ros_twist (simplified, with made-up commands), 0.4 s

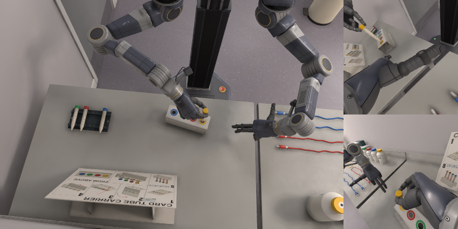R 467 -29 181, -20 68 -70, 96 28 -1, 7, tips 15 31 124, 15 63 125, 7 45 63, -10 43 56, -22 41 51. L 493 219 51, 2 7 -100, 24 97 7, 64, tips 123 -19 41, 21 -42 64, 4 -153 102, -16 -136 102, -17 -40 55. Base. Camera 913 -134 1156, -40 -2 -92, -8 100 1

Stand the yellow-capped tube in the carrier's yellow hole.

right_twist: {linear: {x: 0.000, y: 0.000, z: -0.120}, angular: {x: 0.00, y: 0.00, z: 0.00}}
right_gripper: {position: 0.000}
right_thumb: {thumb_x: 0.000, thumb_y: 0.000, thumb_z: 0.000}
right_index: {index_x: 0.000, index_y: 0.000, index_z: 0.000}
right_middle: {middle_x: 0.000, middle_y: 0.000, middle_z: 0.000}
right_ring: {ring_x: 0.000, ring_y: 0.000, ring_z: 0.000}
right_little: {little_x: 0.000, little_y: 0.000, little_z: 0.000}
left_twist: {linear: {x: 0.000, y: 0.000, z: 0.000}, angular: {x: 0.00, y: 0.00, z: 0.00}}
left_gripper: {position: 0.064}
left_thumb: {thumb_x: 0.000, thumb_y: 0.000, thumb_z: 0.000}
left_index: {index_x: 0.000, index_y: 0.000, index_z: 0.000}
left_middle: {middle_x: 0.000, middle_y: 0.000, middle_z: 0.000}
left_ring: {ring_x: 0.000, ring_y: 0.000, ring_z: 0.000}
left_little: {little_x: 0.000, little_y: 0.000, little_z: 0.000}
cmd_vel: {linear: {x: 0.000, y: 0.000}, angular: {z: 0.000}}
